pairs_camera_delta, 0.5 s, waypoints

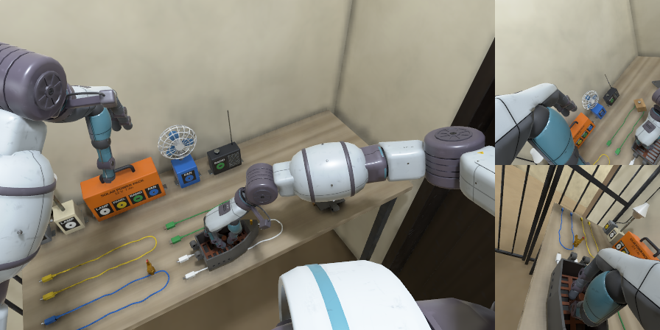R -67 225 998, 5 68 73, -100 8 -1, 3, tips 21 44 153, 34 66 155, 8 69 154. L -256 -36 648, 6 69 73, 7 72 -69, 119, tips 21 14 152, 30 -130 154, 6 -130 154. Camera 927, -6 -68 -73

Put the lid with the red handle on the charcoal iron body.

R: position x=+0 y=-3 z=-4 grip=+11 thumb thumb_x=+1 thumb_y=-3 thumb_z=+0 index index_x=+0 index_y=+10 index_z=+0 middle middle_x=+1 middle_y=+6 middle_z=+0 | L: position x=+0 y=+0 z=-1 rotation rx=+0.1 ry=-0.1 rz=-0.1
